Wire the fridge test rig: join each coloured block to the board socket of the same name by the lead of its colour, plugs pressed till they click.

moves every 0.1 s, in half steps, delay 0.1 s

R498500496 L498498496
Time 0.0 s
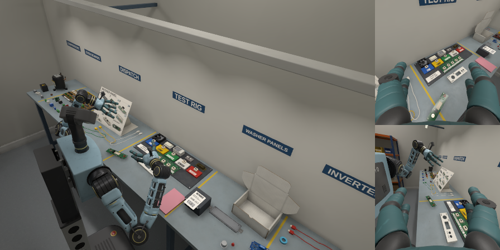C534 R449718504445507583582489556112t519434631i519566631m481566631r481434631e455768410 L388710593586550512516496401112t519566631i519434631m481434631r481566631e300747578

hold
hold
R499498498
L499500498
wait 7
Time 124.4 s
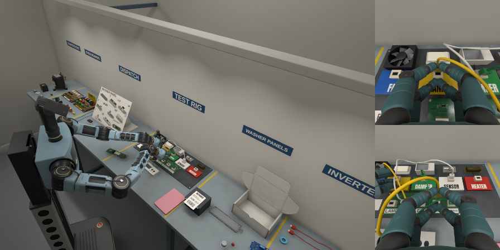C534 R479772553550567555574500433000t519494631i519510632m481504631r481495631e427735450 L465786601550565557573502432001t519509630i519492631m481496631r481505631e363757587

L495514498
L496514497
L497512499
L497512499
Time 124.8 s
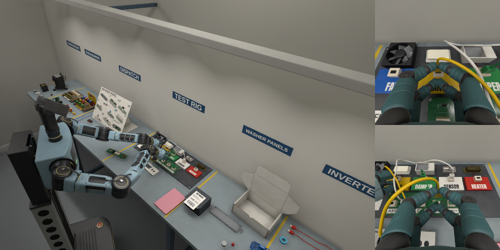C534 R479772553550567555574500433000t519494631i519510632m481504631r481495631e427735450 L465788600550565557573502432001t519509630i519492631m481496631r481505631e362758587

L498512501
L498514501
L499518503
L499522503
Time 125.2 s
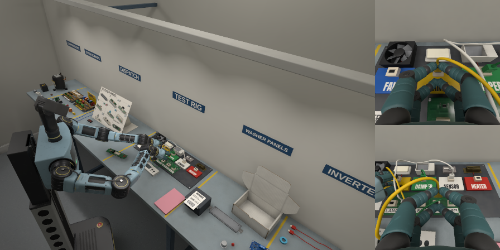C534 R479771553550567555574500433000t519494631i519510632m481504631r481495631e427735450 L465789600551565557573502432001t519509630i519492631m481496631r481505631e362759586

L500524504
L500524504
L500524504
hold
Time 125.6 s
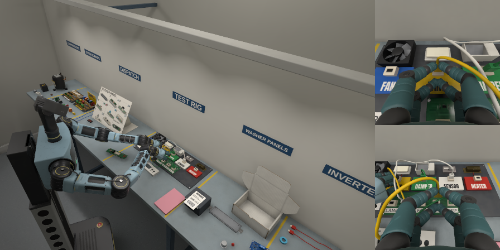C534 R479771553550567555574500433000t519494631i519510632m481504631r481495631e427735451 L465791600551564557573502432001t519509630i519492631m481496631r481505631e362759586

hold
hold
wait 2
L499508503498500501500t499479488i500532477m500534475r500466475
L498500501t499490494i500518489m500517488r500482488
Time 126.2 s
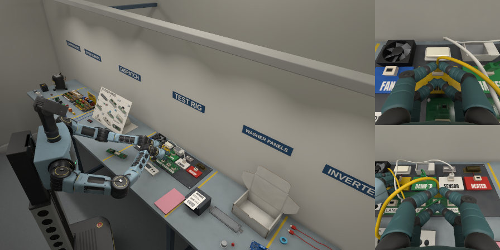C534 R479771553550567555574500433000t519494631i519510632m481504631r481495631e427735451 L465791600551564557573502432001t519509630i519492631m481496631r481505631e362759585

L496498502500500500500t499506500i500496499m500494498r500506498
L496496500t499513501i500487501m500483500r500516500
L485484492500502500500t499514502i500484501
L472466483500504500500t500513502i500483502
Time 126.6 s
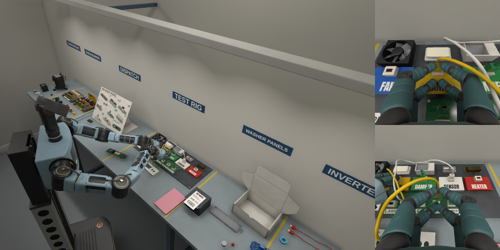C534 R479772554550567555574500433000t519494631i519510632m481504631r481495631e427735451 L465791600551564557573502432012t518516630i519487630m481488630r481513630e362760586

L455438482500510500500t500504500i500492500e472502538
R494498501 L442418491499516498500t501500500i500499500e459500553
R484504512 L435406512499522498500t500498500e446494571
R468510529502502499500e498502523 L434400533499528498500e434486579
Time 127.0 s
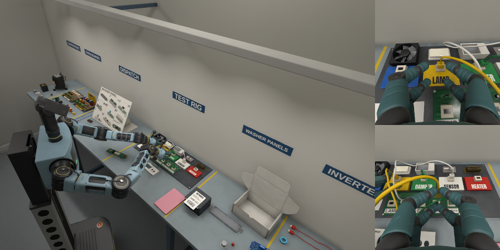C534 R479771553550567555574500433000t519494631i519510632m481504631r481495631e427735450 L459783598555564554570502428030t519523631i519477631m481479631r481521631e358761590

R445514551501502497500 L437400553501534497500e430478583
R425514570503504496500 L440400563501536497500e424470582
R415512582502504495500 L443404566501536497500e426466576
R409512587503504496500 L448410561501534497500e430464566
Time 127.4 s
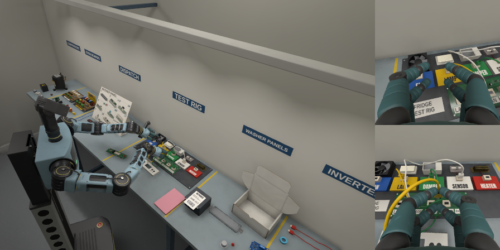C534 R471774561552566555573500432000t519494631i519510632m481504631r481495631e426736455 L450768605564563544557501418028t518522631i519478631m481479631r481521631e347758603

R407516588503504496500 L457424548501528497500e442468550
R408524585503504496500 L465442533501520497500
R417540576503504496500 L477462518
R431552563503504496500 L487480506500506500500
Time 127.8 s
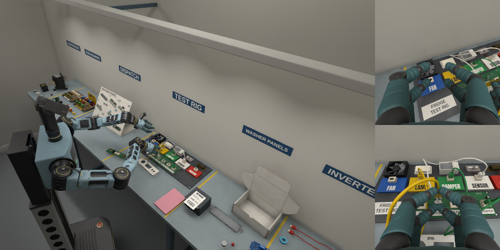C534 R458777575554564554571499430000t519494631i519510632m481504631r481495631e423738467 L443757613570562535544500410028t518522631i519478631m481479631r481521631e337753612

R450556543
R469550524 L499496498500502500500
R483534511
hold
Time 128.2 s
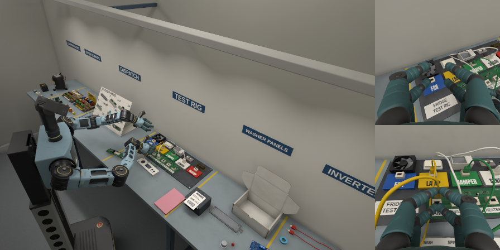C534 R451785582556563554570498429000t519494631i519510632m481504631r481495631e418743475 L443755614571562533543500409028t518522631i519478631m481479631r481521631e336752613

hold
hold
hold
hold
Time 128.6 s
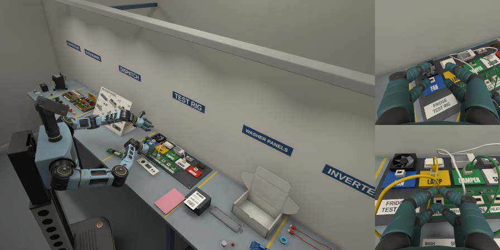C534 R450786582556563554570498429000t519494631i519510632m481504631r481495631e417744476 L443755613571562533542500409028t518522631i519478631m481479631r481521631e336752613

hold
R500498496
R502498495 L500498496
hold
hold
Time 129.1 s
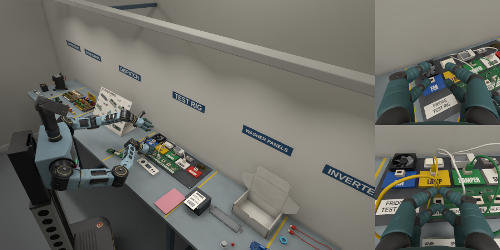C534 R450786582556563554570498429000t519494631i519510632m481504631r481495631e417744476 L443755613571562533542500409028t518522631i519478631m481479631r481521631e336752613

hold
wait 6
R496500495
R494504492
R490506489501500497500
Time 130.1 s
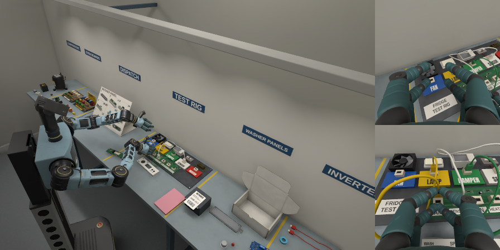C534 R450786582556563554570498429000t519494631i519510632m481504631r481495631e417744476 L443755613571562533542500409028t518522631i519478631m481479631r481521631e336752613

R489508487
R490510489e495520489
R492510493502500499500e493522495
R495512494502500499500
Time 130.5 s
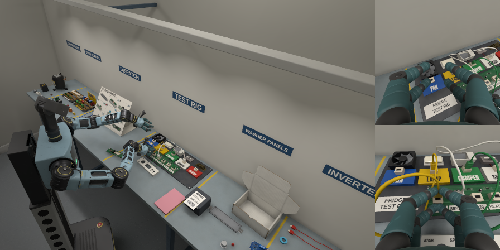C534 R449788581556562554570498429000t519494631i519510632m481504631r481495631e417746475 L443755613571562533542500409028t518522631i519478631m481479631r481521631e336752613

R498512496
R498512496
R499512498
R499514498
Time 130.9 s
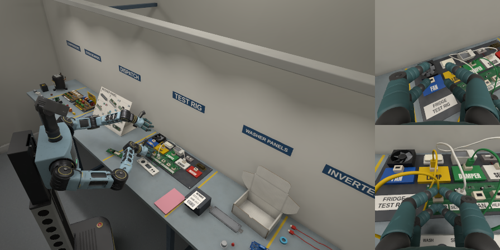C534 R449790581557562554570498429000t519494631i519510632m481504631r481495631e416748474 L443755613571562533542500409028t518522631i519478631m481479631r481521631e336752613

R499514498
R499516498
R500520500e488516503
R500522500e487520504
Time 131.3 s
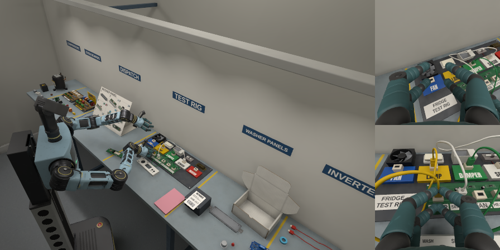C534 R449791581557561555570498429000t519494631i519510632m481504631r481495631e416749474 L443755613571562533542500409028t518522631i519478631m481479631r481521631e336752613

R502522499e487522504
R502518499e488516503
hold
hold
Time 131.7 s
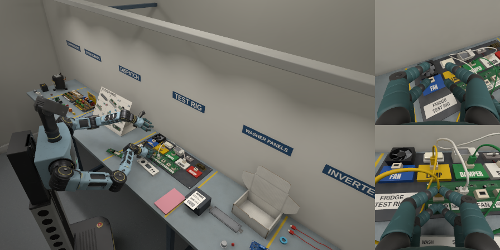C534 R449792581557561555570498429000t519494631i519510632m481504631r481495631e414752474 L443755613571562533542500409028t518522631i519478631m481479631r481521631e336752613

hold
R502514499 L502500499
R501506497498500501500t499521487i500466477m500469477r500531477 L497494495
R498500496500500500500t499506495i500484490m500488491r500513491 L494488487500502500500
R498498496t499490499i500505498m500510498r500491498 L488478479500504500500
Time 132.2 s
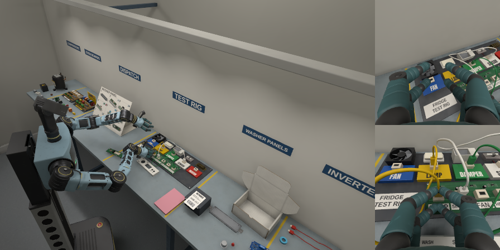C534 R449792581558560555570498429000t519494631i519510632m481504631r481495631e414752474 L443755613571562533542500409028t518522631i519478631m481479631r481521631e336752613

R497496495t499485501i500511500m500517500r500484500 L482470473501506497500
R489480483t500483502i500514501 L477462467501508497500
R484460468500502500500i500515501 L473458464501508497500
R481432447t500497500i500507500 L474458461502510499500
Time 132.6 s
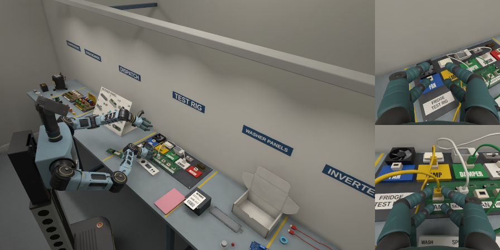C534 R448792580558560555570498429020t518481631i519517631m481517631r481484631e414753473 L441752610573561532540500408028t518522631i519478631m481479631r481521631e335752613

R486412431500504500500i500501500e535476440 L476460460500510500500
R496396419i500498500e539466434 L477462462500508500500
R505388415502504499500r500499500e537462431 L478462464499508498500
R512382416502504499500e534456432 L476462465501508497500
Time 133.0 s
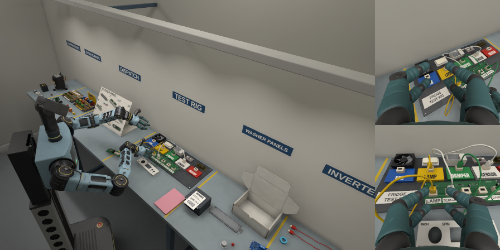C534 R446781572558560555569498428029t518478631i519523631m481521631r481479631e419750465 L437746604574561528535500406028t518522631i519478631m481479631r481521631e335751614

R519382415502506499500e530454434 L475460463501508497500
R523380415 L475460463502508499500
R528382415500506500500 L475460463502508499500
R530382416500506500500 L477462462500510500500
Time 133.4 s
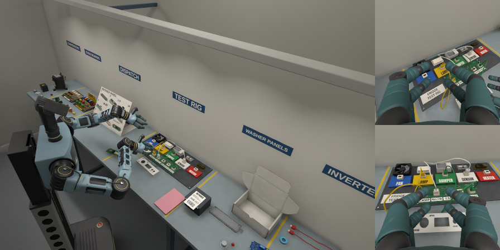C534 R449763559560559554568499427028t518478631i519522631m481521631r481479631e424744454 L434740599576560525532500405028t518522631i519478631m481479631r481521631e335749615

R533382417501506497500t500499500i500501500m500502500r500498500e516448446 L477462462499510498500
R534382419501506497500e513448445 L476462465499508498500
R534382419502506499500e510444448 L476460465501508497500
R534380419502506499500 L476460465502508499500
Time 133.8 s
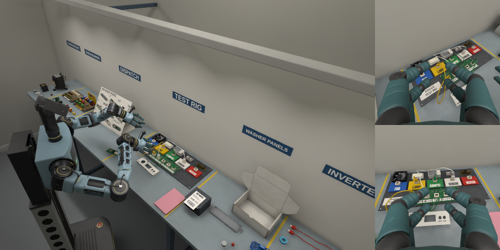C534 R453746547562559553566499425029t518477631i519522631m481523631r481477631e426737445 L430734594578559522527500404028t518522631i519478631m481479631r481521631e337748615

R534382419502506499500 L475462463502508499500e512482503
R534382419502506499500 L475462463500508500500
R532384420 L475462463499508498500
R532382420502506499500 L476460465499510498500
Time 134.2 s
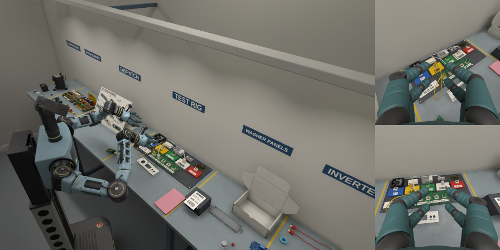C534 R459728535563558551563499423030t518477631i519523631m481523631r481477631e427729437 L427728588579558519523500403028t518522631i519478631m481479631r481521631e338745615

R532384420 L476462465501510497500
R528388422502506499500 L477462467502508499500
R523396429e495454476 L478466469502508499500e517488498
R518414440502506499500 L481472476500506500500e517486498
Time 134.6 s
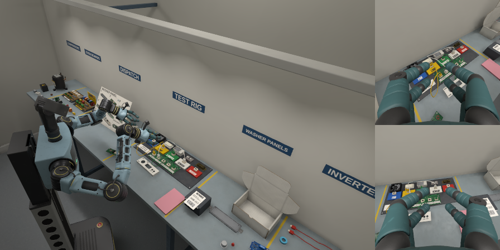C534 R464711523564558550562500421030t518477631i519523631m481523631r481477631e427722432 L423723583580558515518500402028t518522631i519478631m481479631r481521631e341743615

R513434454 L486478480
R506460472 L489486487
R504478485 L494492492500502500500
hold
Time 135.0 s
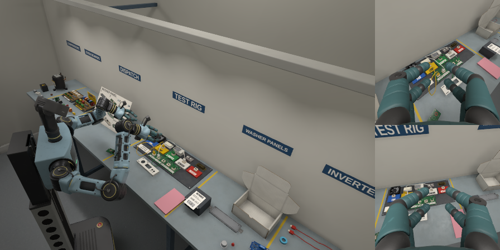C534 R467699515566557549560500420030t518477631i519523631m481523631r481477631e426717430 L421719580581557513516500401028t518522631i519478631m481479631r481521631e343741615

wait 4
R496500500 L498498501
L496500502
R496500502
hold
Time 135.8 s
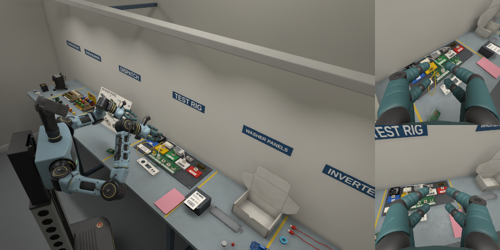C534 R467698514566557549560500420030t518477631i519523631m481523631r481477631e426717429 L421719580581558513515500401028t518522631i519478631m481479631r481521631e343741615

hold
hold
hold
B501503505
B502509515
